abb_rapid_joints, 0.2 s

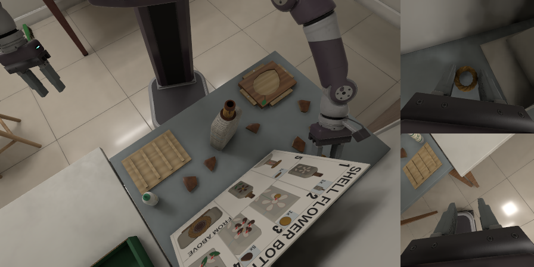R joints 46 3 56 103 79 24 60, 348 -353 177, 42 15 -89, 0 -99 -16, 44. L joints 24 79 33 17 53 23 106, 684 394 45, 65 -5 -76, -8 -100 -1, 47. Torso joints 756. Base. Camera 780 1 675, -39 6 -92, 20 98 -2
T_ROB_R: MoveAbsJ [45.9,3.4,56.4,103.5,79.4,24.4,60.5], vmax, fine, tool0;
T_ROB_R: g_MoveTo 43.9;
T_ROB_L: MoveAbsJ [24.3,79.2,32.5,16.8,52.8,23.0,106.5], vmax, fine, tool0;
T_ROB_L: g_MoveTo 47.3;
Set_torso [755.7];
Set_base [0.0,0.0,0.0];

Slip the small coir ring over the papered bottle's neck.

T_ROB_R: MoveAbsJ [45.9,3.4,56.4,103.5,79.3,24.5,60.5], vmax, fine, tool0;
T_ROB_L: MoveAbsJ [24.0,62.7,44.8,22.3,54.8,21.7,104.8], vmax, fine, tool0;
T_ROB_L: g_MoveTo 43.6;
Set_base [0.1,-0.1,0.0];
